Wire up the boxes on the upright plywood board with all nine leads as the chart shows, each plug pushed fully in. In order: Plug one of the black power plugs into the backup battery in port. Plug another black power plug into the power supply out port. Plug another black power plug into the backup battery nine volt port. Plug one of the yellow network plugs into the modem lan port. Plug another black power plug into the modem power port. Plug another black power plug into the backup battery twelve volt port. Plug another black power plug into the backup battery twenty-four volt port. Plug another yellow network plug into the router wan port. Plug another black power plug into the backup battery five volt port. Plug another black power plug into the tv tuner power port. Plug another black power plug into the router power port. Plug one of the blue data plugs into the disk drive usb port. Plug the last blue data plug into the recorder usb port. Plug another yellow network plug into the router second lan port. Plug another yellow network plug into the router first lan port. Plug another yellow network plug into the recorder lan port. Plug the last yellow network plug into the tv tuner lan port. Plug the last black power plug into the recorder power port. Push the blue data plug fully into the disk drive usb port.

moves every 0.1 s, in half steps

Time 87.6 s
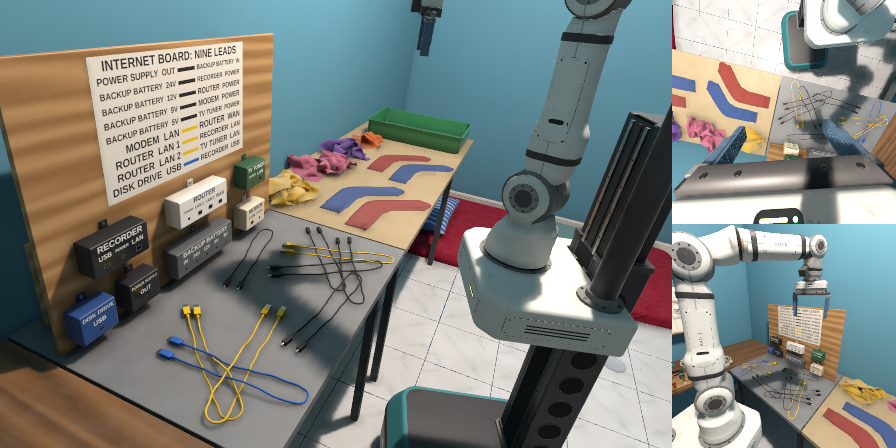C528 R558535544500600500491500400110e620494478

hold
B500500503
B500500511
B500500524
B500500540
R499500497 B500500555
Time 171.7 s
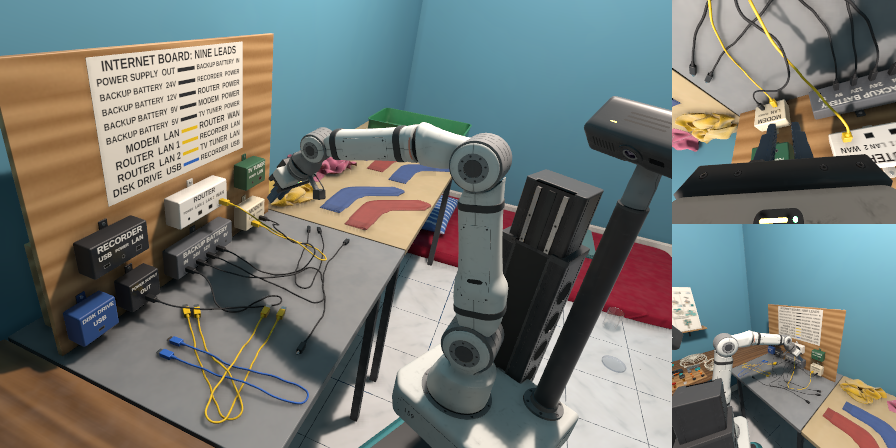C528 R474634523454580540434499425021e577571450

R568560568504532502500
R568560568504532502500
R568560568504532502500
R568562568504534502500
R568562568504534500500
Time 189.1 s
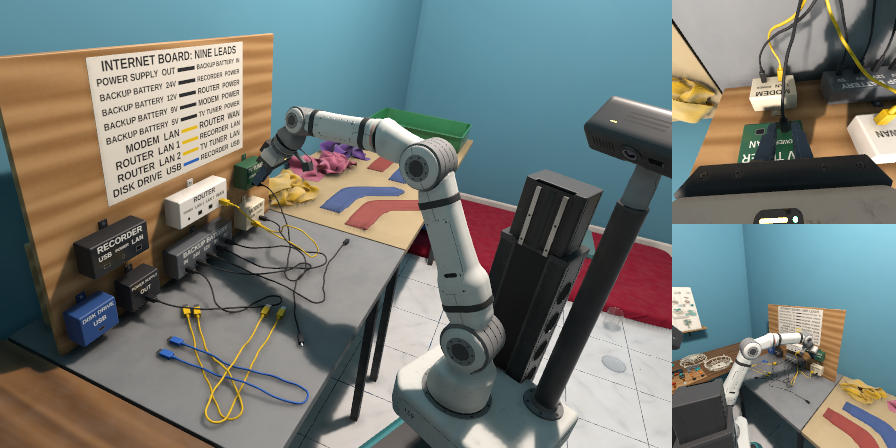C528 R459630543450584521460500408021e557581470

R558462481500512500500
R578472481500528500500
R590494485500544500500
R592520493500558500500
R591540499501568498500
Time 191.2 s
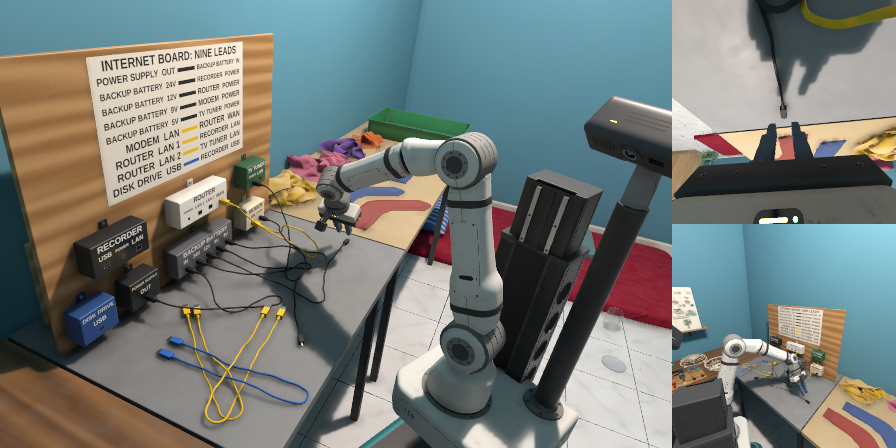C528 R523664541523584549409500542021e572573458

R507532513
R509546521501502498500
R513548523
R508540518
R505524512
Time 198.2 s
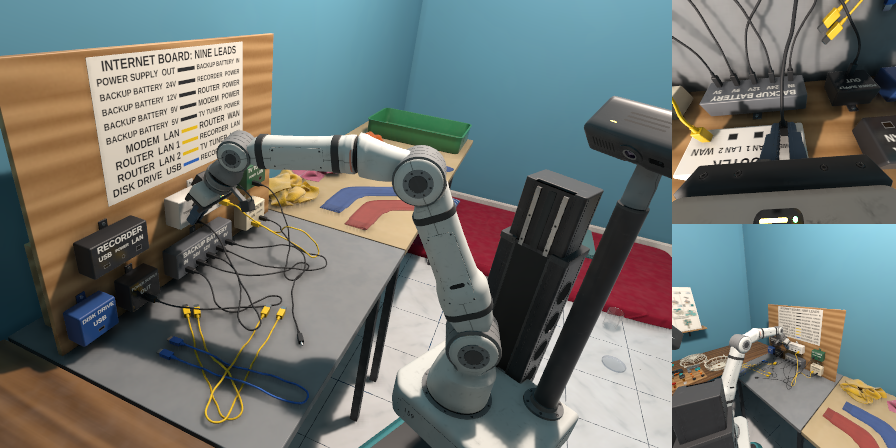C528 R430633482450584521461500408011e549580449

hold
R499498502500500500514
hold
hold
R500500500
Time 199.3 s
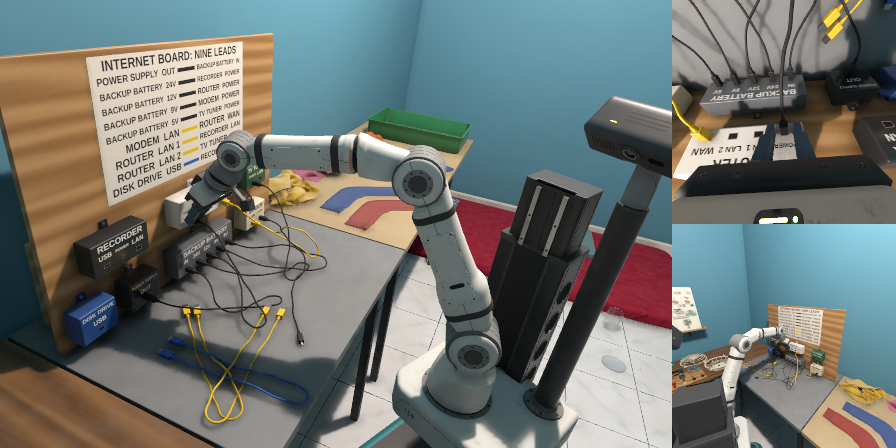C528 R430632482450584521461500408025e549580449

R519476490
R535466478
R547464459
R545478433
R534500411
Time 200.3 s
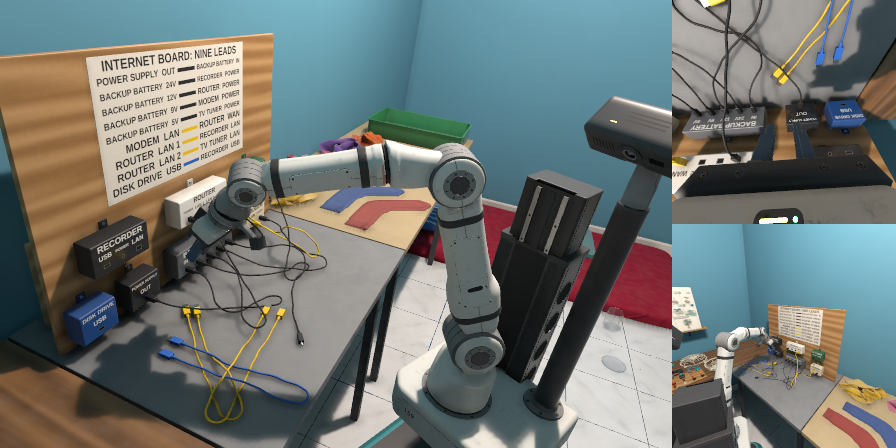C528 R440637446450584521461500408025e561574438

R490574408
R491572407500498500500
R492572409
R493572417
R493564433
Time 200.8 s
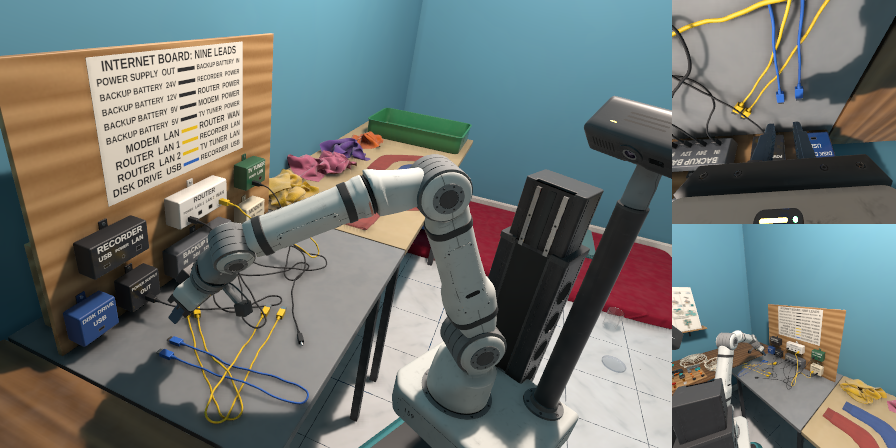C528 R438657422450584521462501408025e553578429

R497548455
R499530477
R500514491
hold
hold
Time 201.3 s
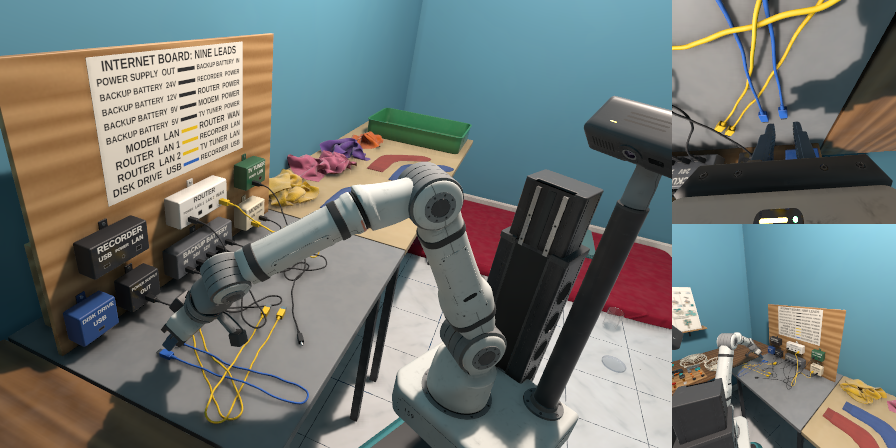C528 R437664415450584521462501407025e549580426

R500498500
hold
hold
R494514503500498500500
R486530509
R478544511499498502500
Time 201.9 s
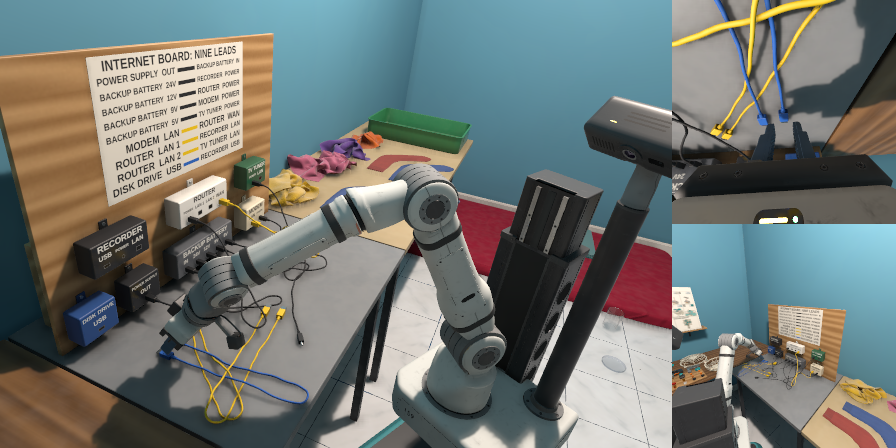C528 R435669416450584520463500407025e547581426

R476548510
R482540508
R488524505
R496510503
hold
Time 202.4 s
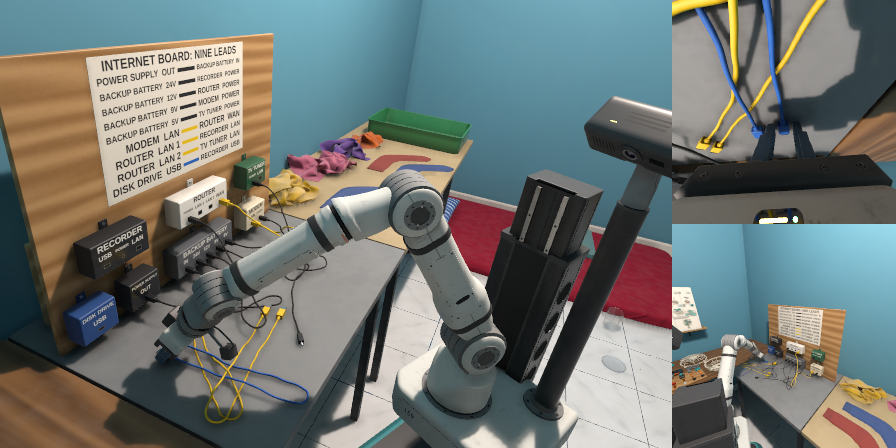C528 R432676418449584520463500407025e542584426

hold
R500500500500500500475
hold
hold
hold
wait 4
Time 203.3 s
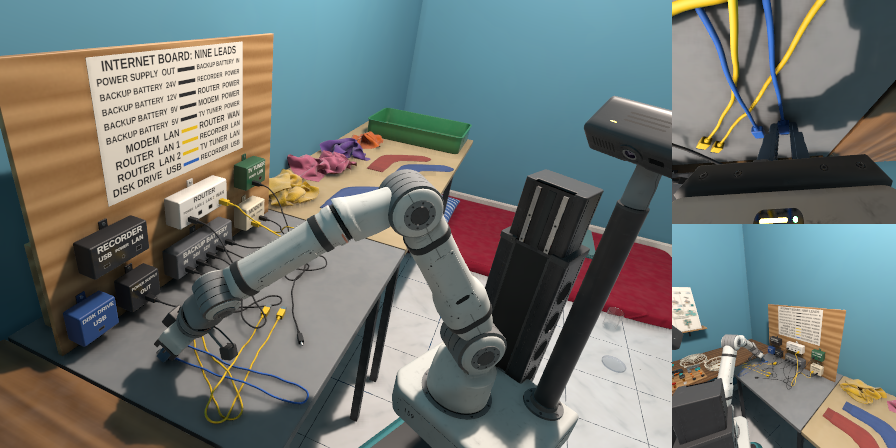C528 R432676418449584520463500407015e542584426

R500488500
R500474500
R497450501
R491434500
R472436494501502498500
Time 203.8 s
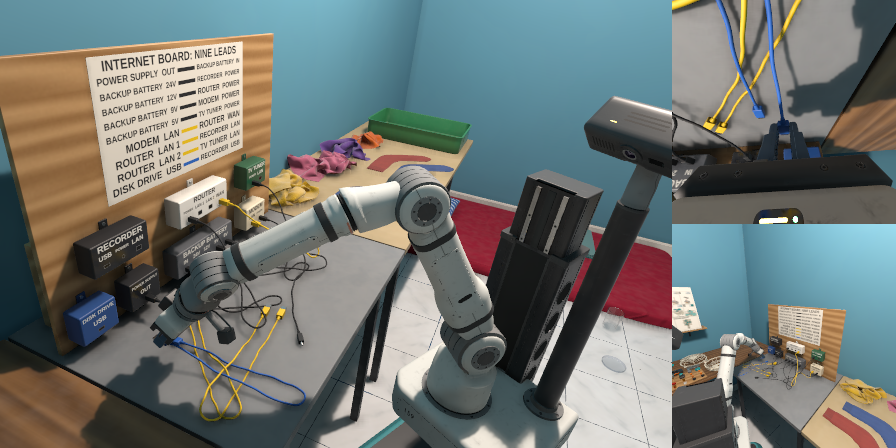C528 R430664418449584520463500407015e544583427

R449452489501504498500
R430482487501504498500
R422504492500504500500
R428520502
R442524510
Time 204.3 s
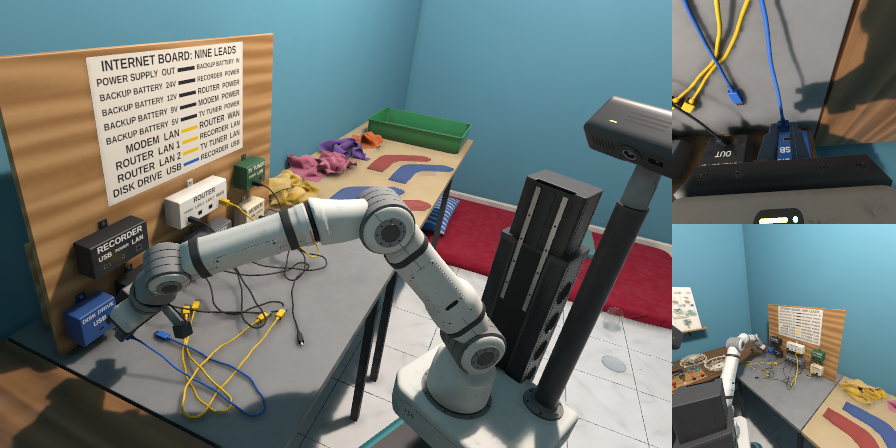C528 R412663416451584522460501408015e531592424

R461520513
R476514510
R488506505500500500500
hold
hold
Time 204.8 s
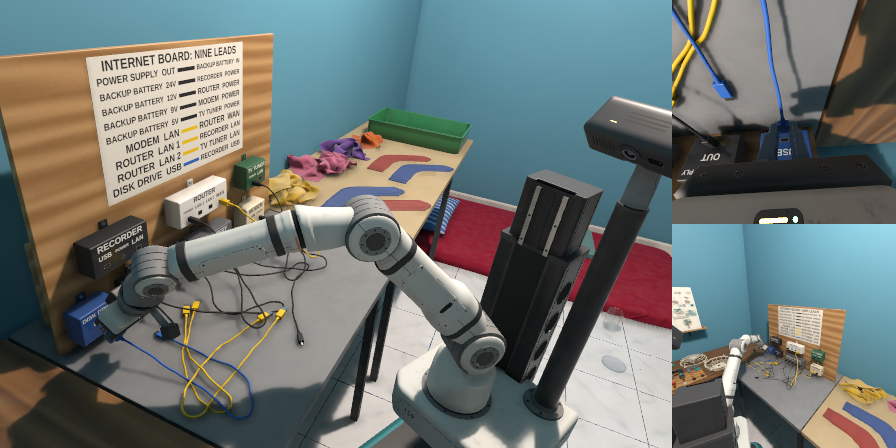C528 R408666417451584522460500408015e525597424

hold
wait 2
R494496506
R488494510501500503500
R484498509
R486498506
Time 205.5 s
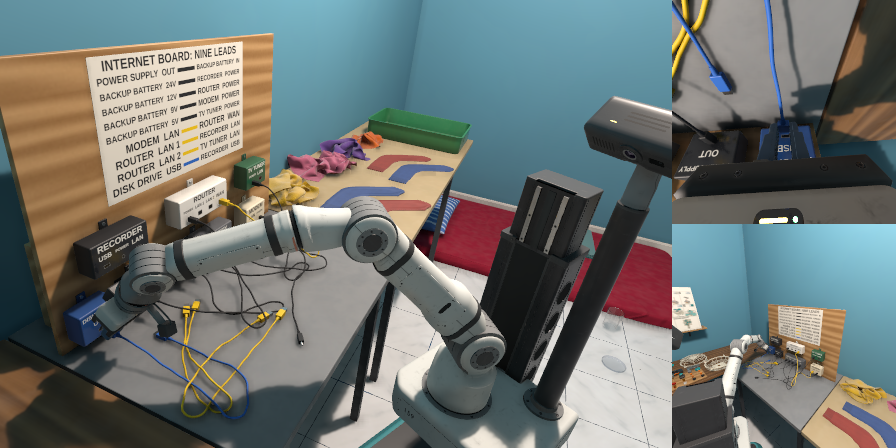C528 R405665419450584522460500408015e524598425

R486498506
R485500508
R482500508
R478500511
hold
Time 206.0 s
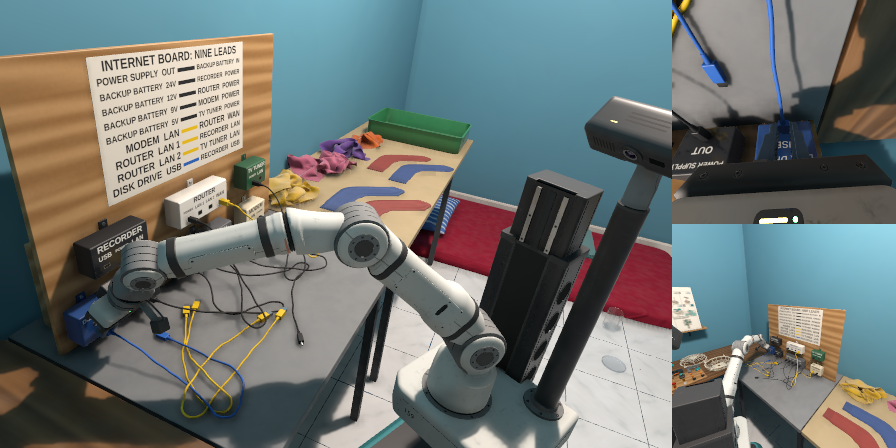C528 R402665420451585522460500408015e521602425

hold
R493500505
R498500504
R499500502
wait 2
R499500502500500500510
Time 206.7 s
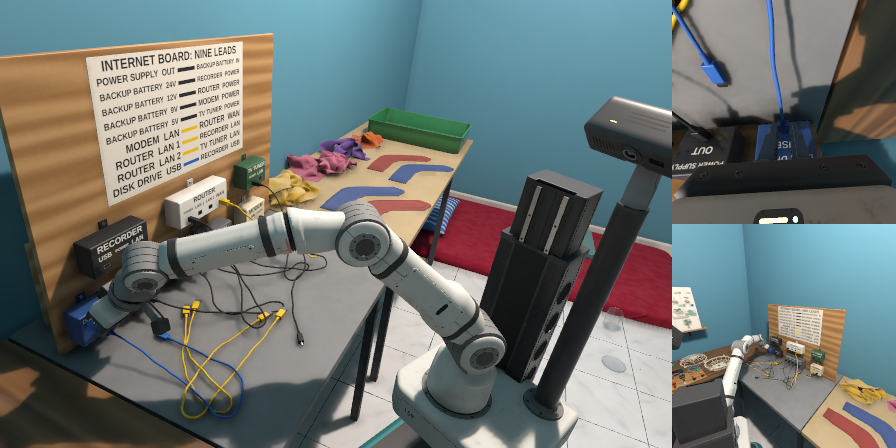C528 R402665420450584522460500408015e521601425

hold
hold
hold
hold
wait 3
R503494499
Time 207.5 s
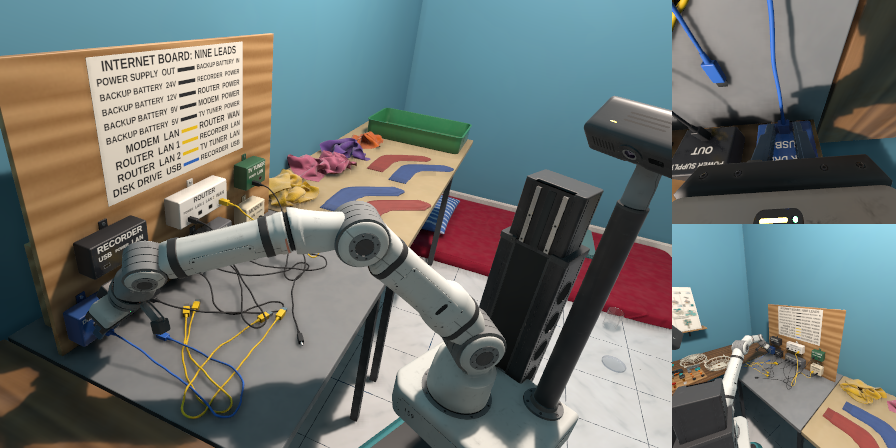C528 R402665420450584522460500408025e521601425

R509484496
R525472491
R545462483
R568460487
R587462499500498500500
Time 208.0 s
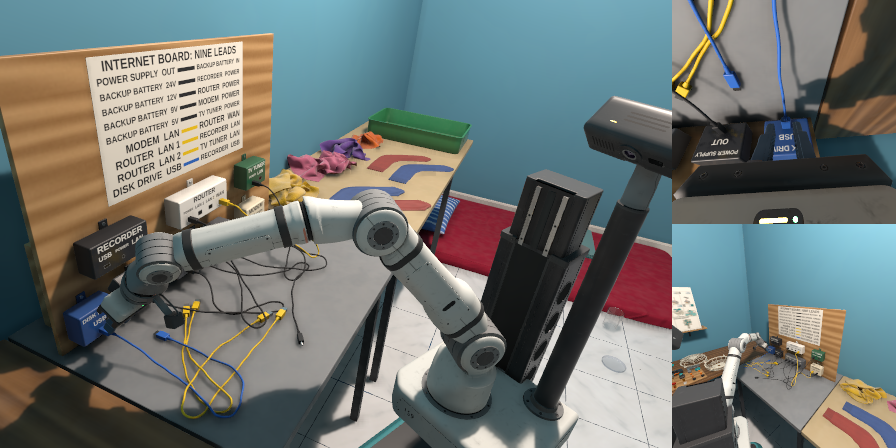C528 R411658418450584522461500408025e530593425

R591468521500496500500
R583476544498494499500
R566500551499494497500
R543532539
R523552521
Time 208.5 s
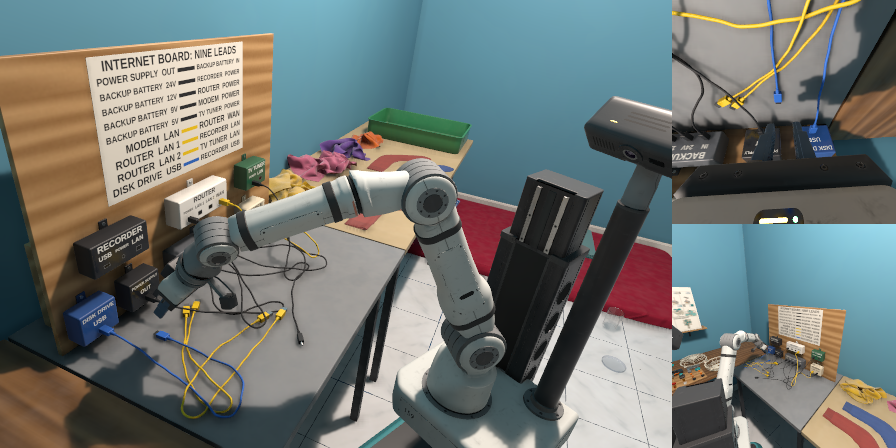C528 R431656427449584519465500406025e548580431

R509552509
R504534502500500500500
hold
R500502500
hold
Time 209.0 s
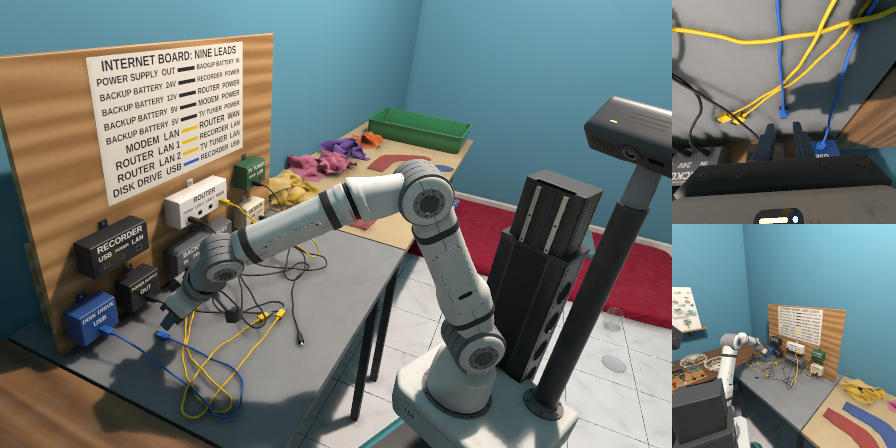C528 R432664428449584519465500407025e547581431

hold
hold
R495510502500502500500
R489520503500504500500
R483534507500506500500
R480540507500508500500
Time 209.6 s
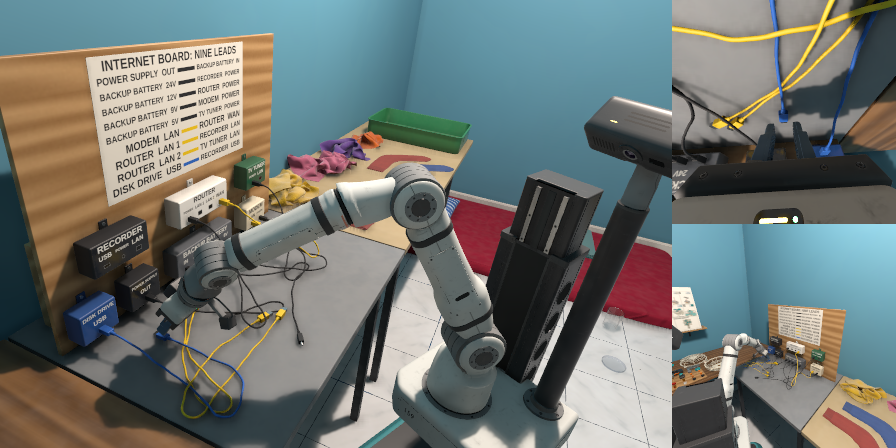C528 R429669429450584521461500408025e543583431

R480538507500506500500
R485532508
R490522506
R494516503
R496506503500502500500
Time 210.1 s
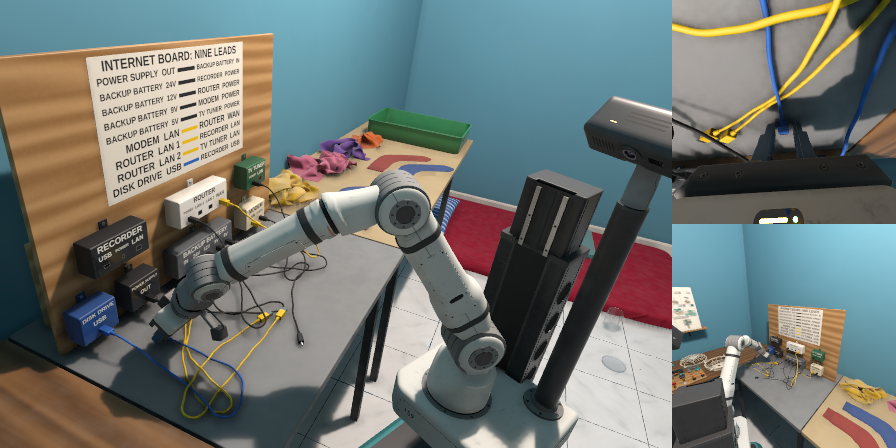C528 R426676430450584522460500409025e537586430

hold
hold
hold
R500500500500500500475
hold
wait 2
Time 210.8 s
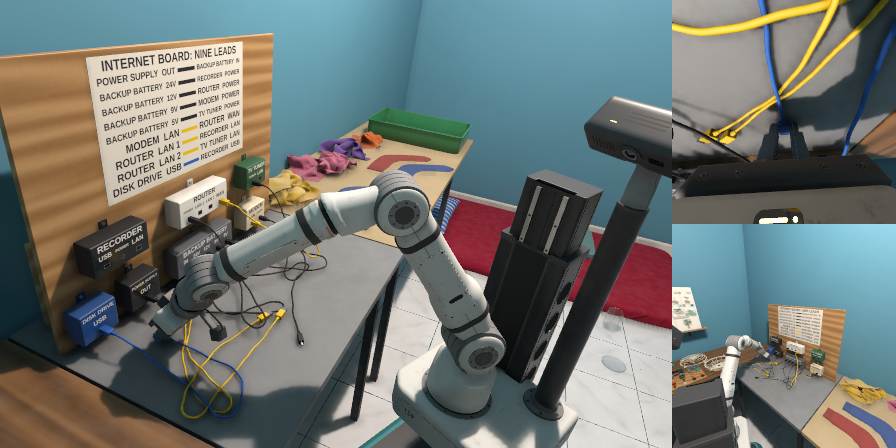C528 R425676431450584522459500409016e537587430

hold
hold
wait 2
R500486500
R500470500
R500442500
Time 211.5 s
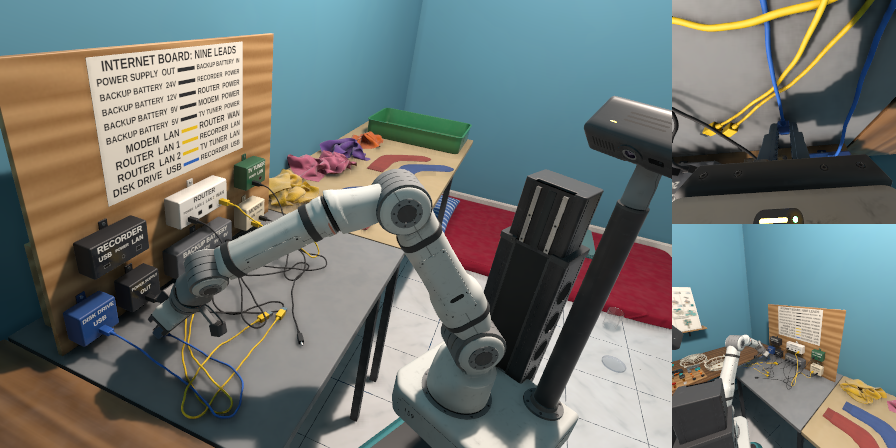C528 R425672431450584522459500409015e538586430

R500418500
R499398497
R497392494
R492392482502498501500
R485396474
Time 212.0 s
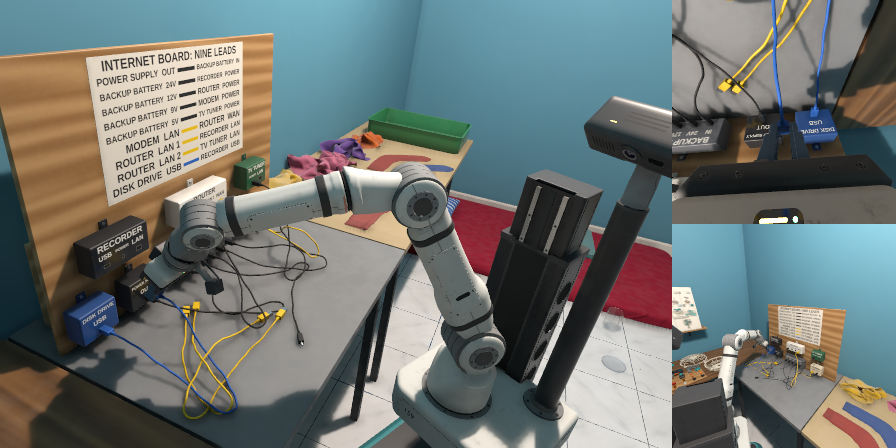C528 R424644428450584522460500409015e544582431

R473408470
R465426472501498503500
R455460487
R452490504
R458508511
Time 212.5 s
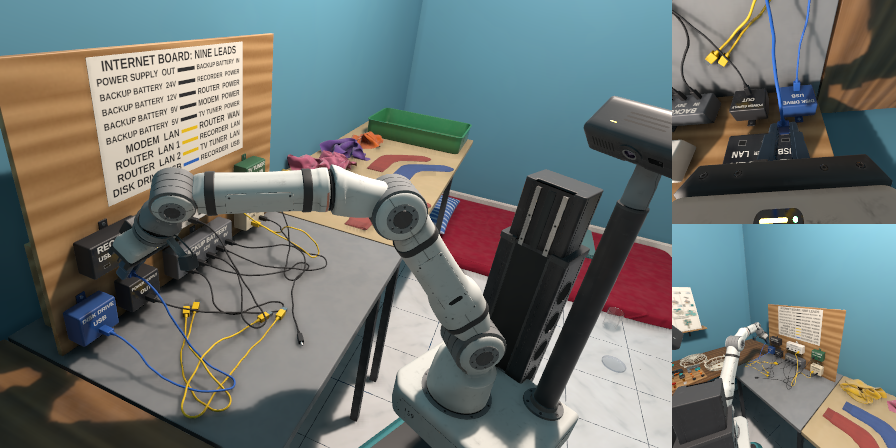C528 R414632424449583522460500408015e536588428

R474510511
R487506507
hold
hold
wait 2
R493496505
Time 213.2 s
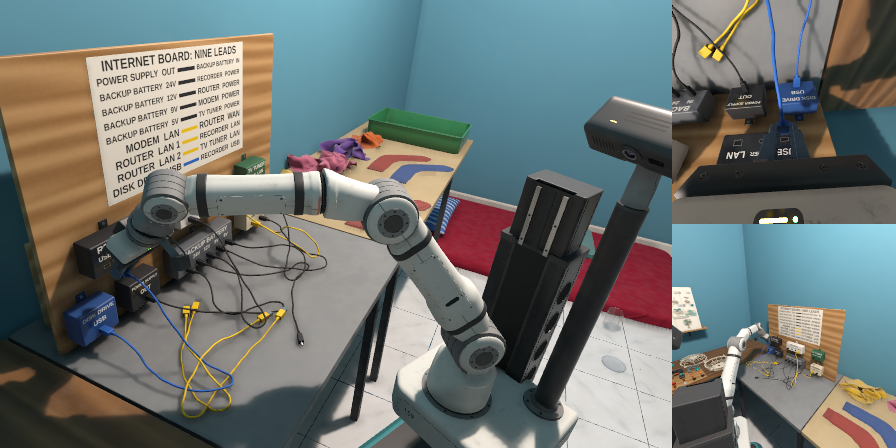C528 R411633425449583522461500408015e533590428

R486494509
R484498509
R486500506
R485498508
R485500508
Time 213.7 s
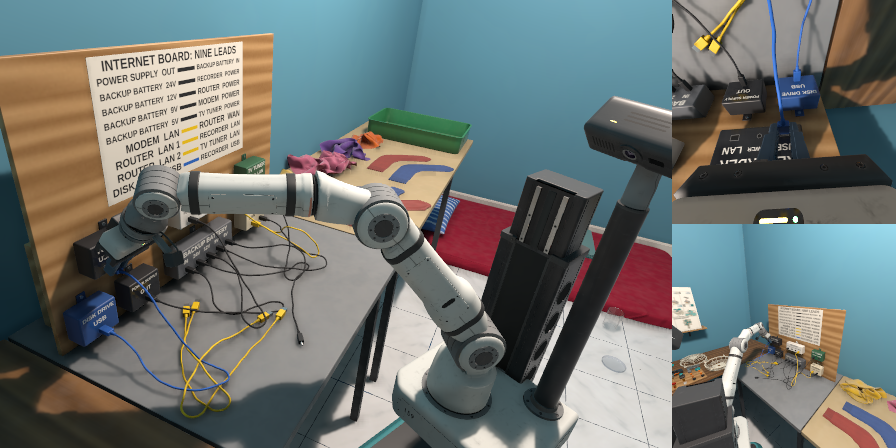C528 R408632427449583522461500408015e528593429

R482498508501502503500
R479500509
R482500508
hold
R494498503
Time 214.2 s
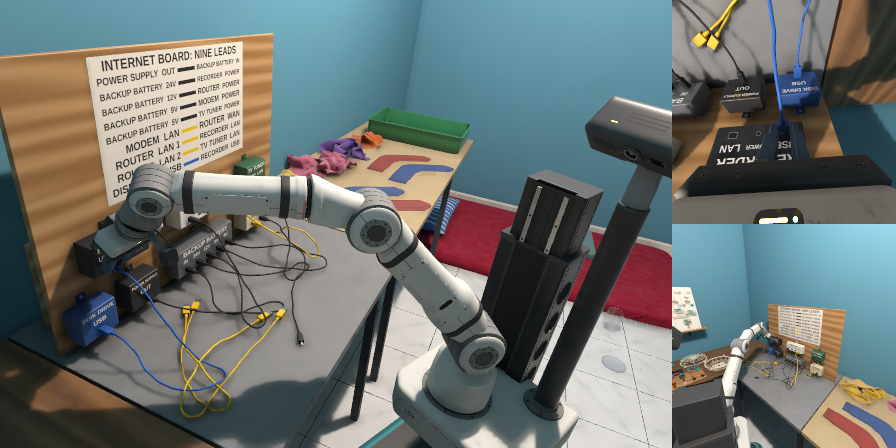C528 R406632428450583523460501408015e526596429

R497498501
hold
hold
R499498502499500502510
R499498502499500502509
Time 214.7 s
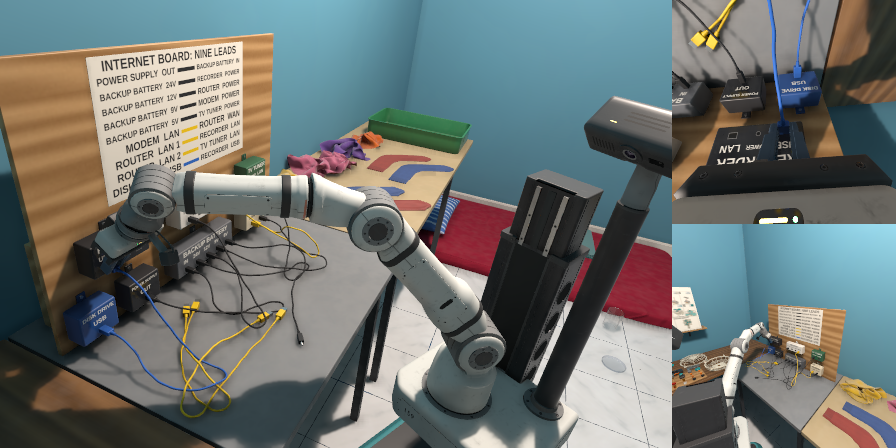C528 R406632428449583523460500408016e527595429

hold
R500500500
hold
hold
R501498498
R506490497
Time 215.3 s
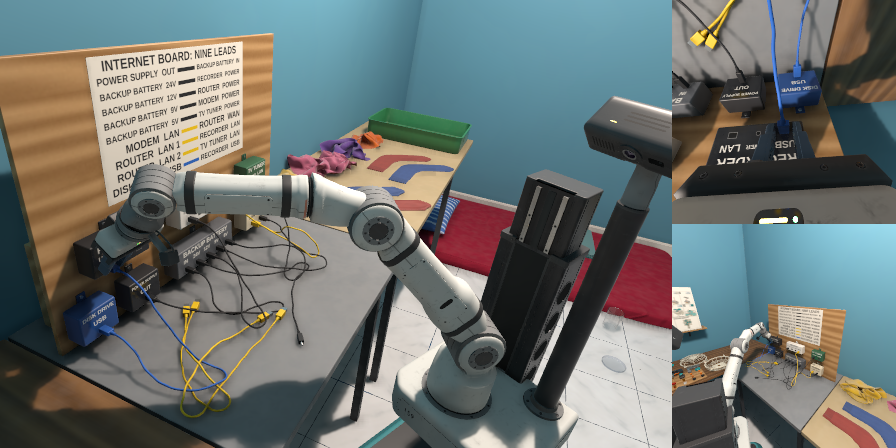C528 R406632428448583523460500408024e527595429

R514480494
R532470490500502500500
R553464485500506500500
R577472491501520498500
R592488502501534498500
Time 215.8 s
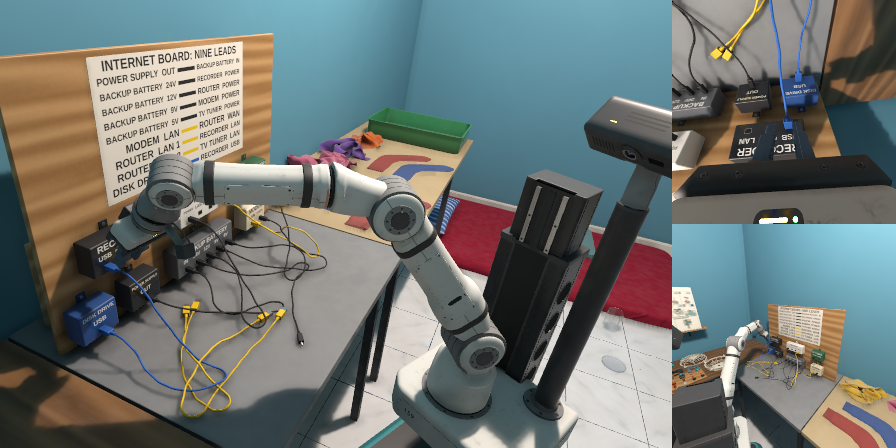C528 R417625426450583526454500411024e537587428

R598512516500546500500
R600532529498556499500
R597548536499560497500
R594554537499562497500
R595556535499562497500
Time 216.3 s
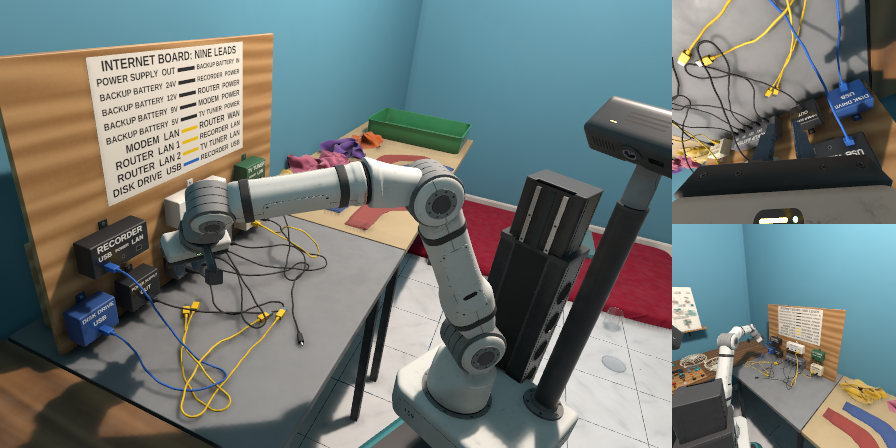C528 R443634433469583546417499444024e551579428

R594558537499560497500
R592558536500560500500
R594558537500562500500
R594558537498560499500
R590558535499560497500
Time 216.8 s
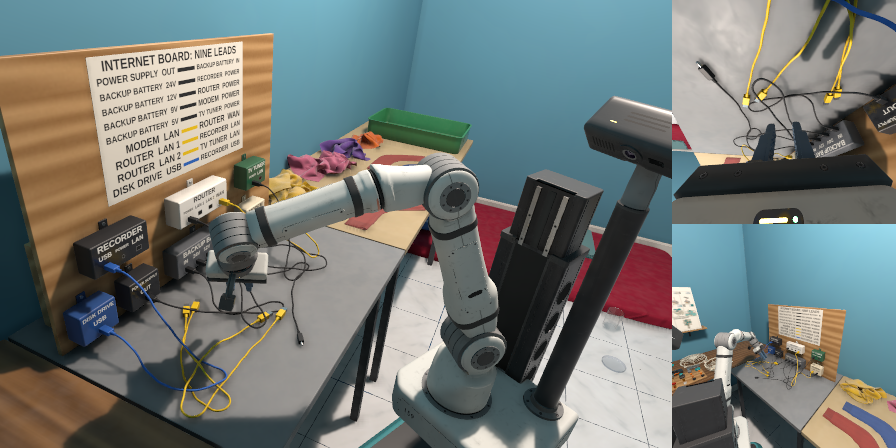C528 R468650443497584555400499496024e556576431

R583558531499556497500
R572558527498546499500
R549546519498532499500
R527532510500518500500
R510518503
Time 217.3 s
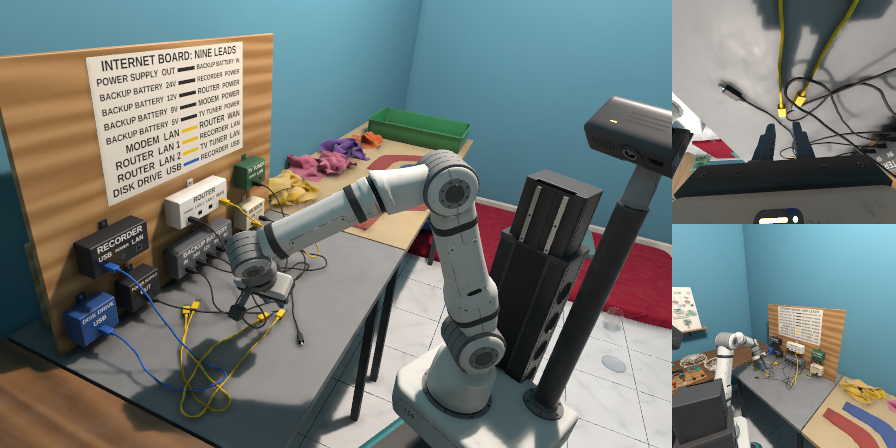C528 R484663449517584552405500532024e557576433

hold
R500500500
hold
hold
R504508509
R509518521498502499500
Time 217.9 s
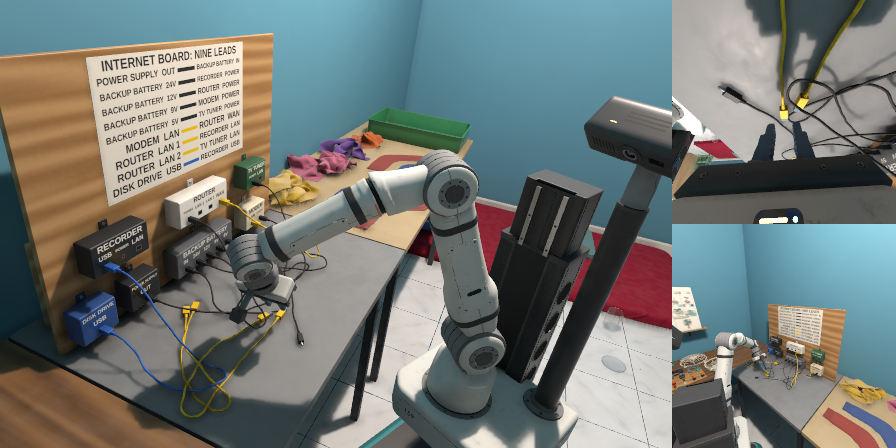C528 R484665450517584552405499533024e557576433

R514528533
R514536537
R512538529
R506534514
R499526497
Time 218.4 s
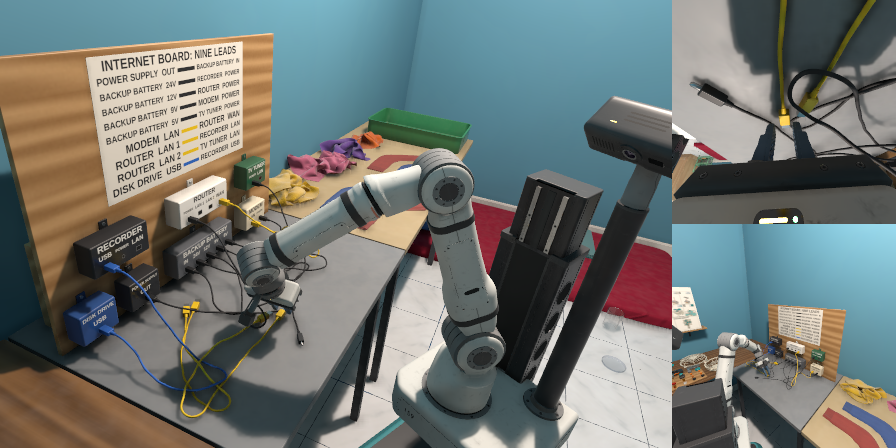C528 R487673457518584551406500534024e555576435

R497518489
R496508486
R497502489
R497500494
hold
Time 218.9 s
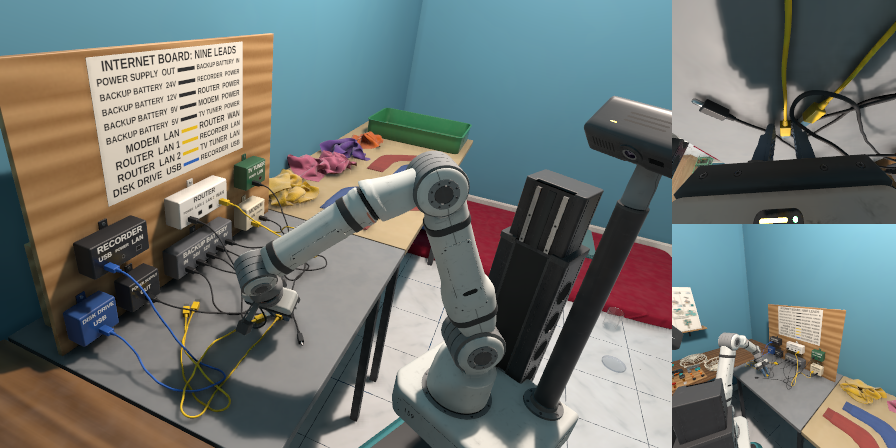C528 R486676455518584551406500534024e553577434

hold
hold
hold
R500500500500500500476
hold
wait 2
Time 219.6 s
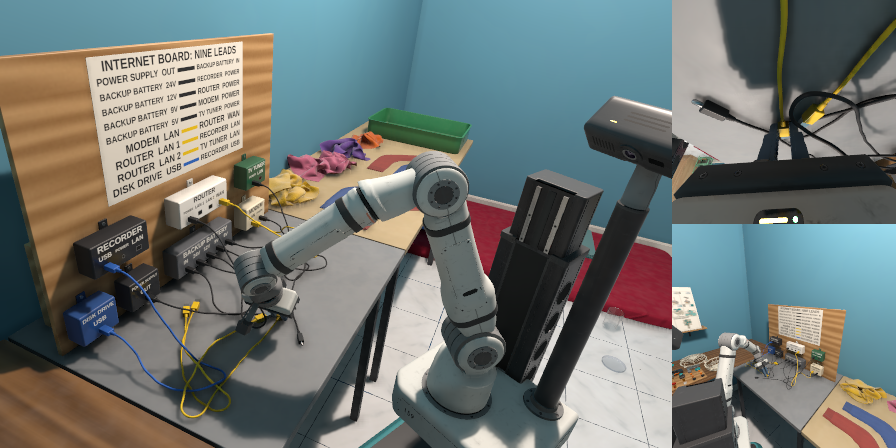C528 R486676455518584551406500534014e553577434

hold
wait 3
R500486500
R504468502500498500500
R510442507500486500500
R516420517500472500500
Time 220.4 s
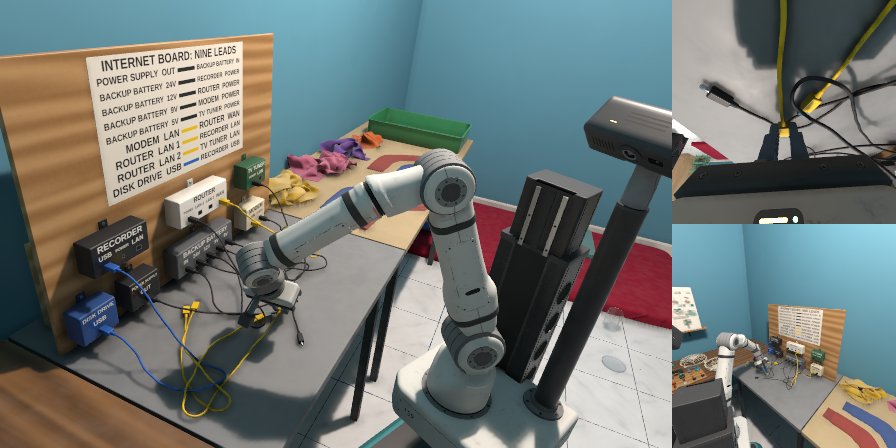C528 R487669455516584552404500529014e558575435

R521406529502456501500
R519404540502442501500
R506406548500436500500
R489412555500434500500
R471420559500432500500
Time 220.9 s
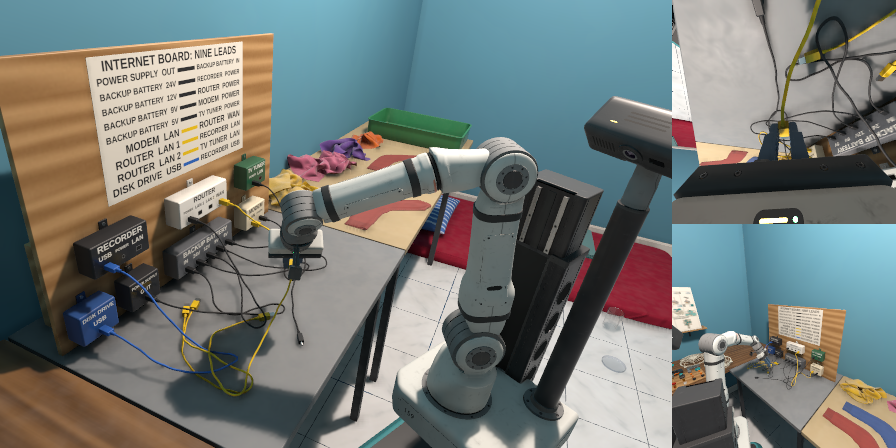C528 R489645466488584552402500478014e585569439

R458428561502430501500
R441440564500430500500
R425452564500432500500
R412464566502436501500
R407476564502442501500
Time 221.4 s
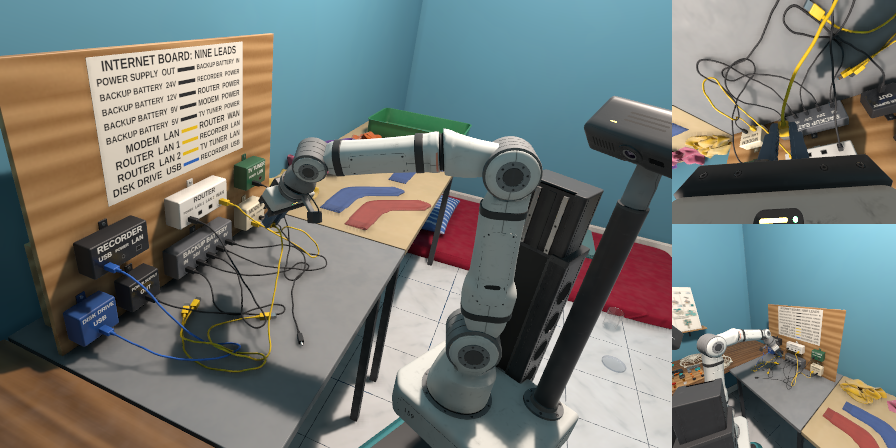C528 R472630483459584535434499425014e585569441

R402494556502452501500
R402510547501462503500
R413520540499476502500
R428524532500486500500
R448524520
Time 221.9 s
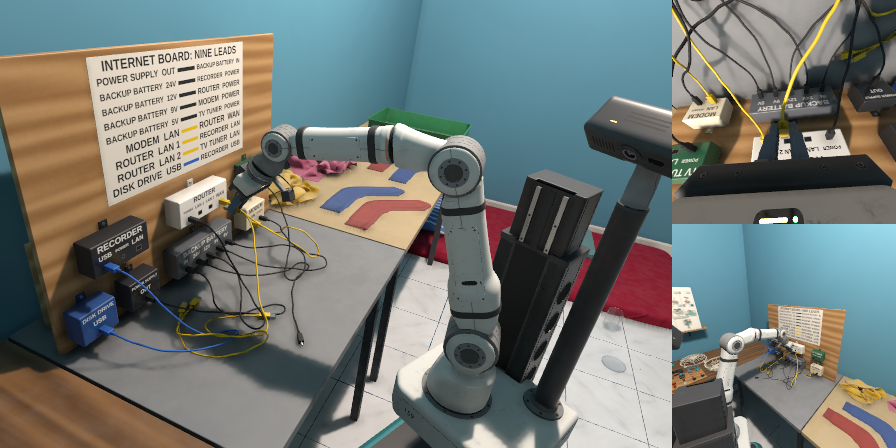C528 R449631496450584521460499408014e564574450

R469518511
R488508505
hold
hold
hold
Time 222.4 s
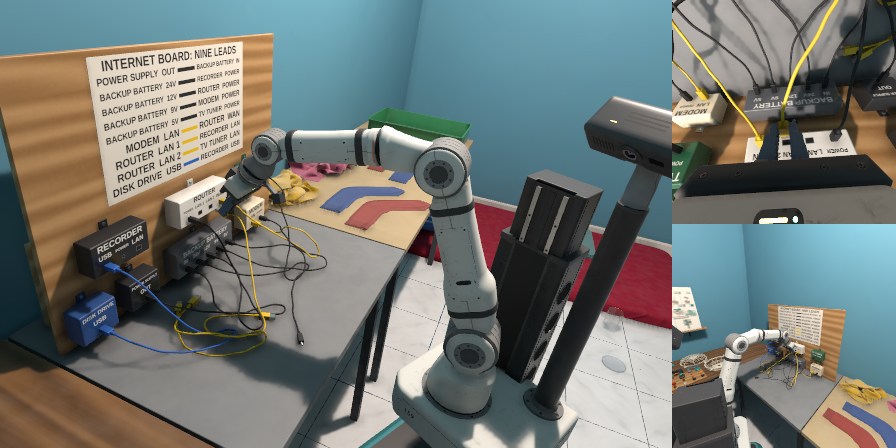C528 R445634497450584521460500408014e560575452

hold
hold
hold
hold
hold
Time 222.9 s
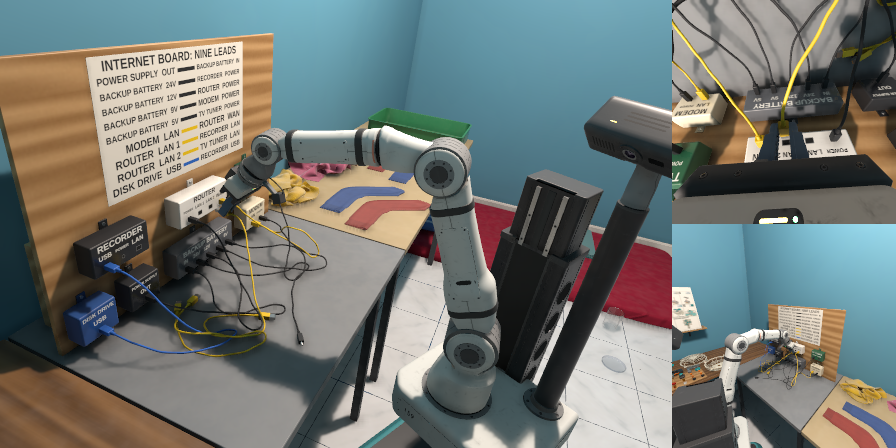C528 R445634497450584521460500408014e560575452

hold
R489496503499498502500
R480494507
R479496509
R485498508
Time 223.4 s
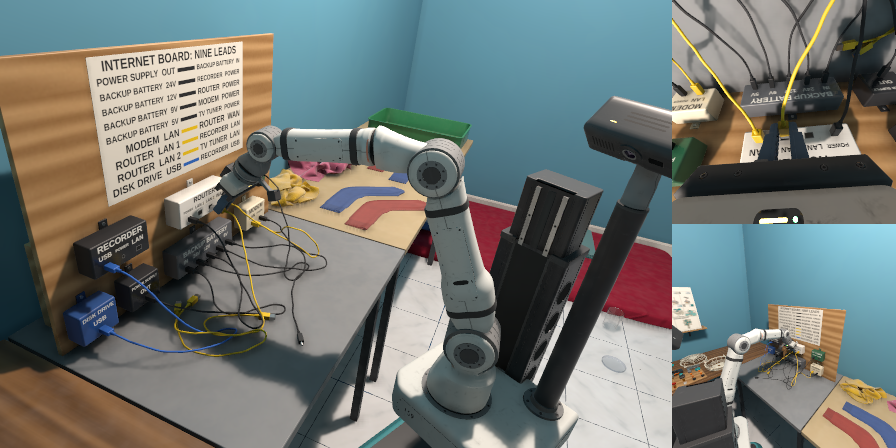C528 R441633498449584520461499408014e557577453

R487500507
R486500506
R486500506
R483500507
R483500507501498503500
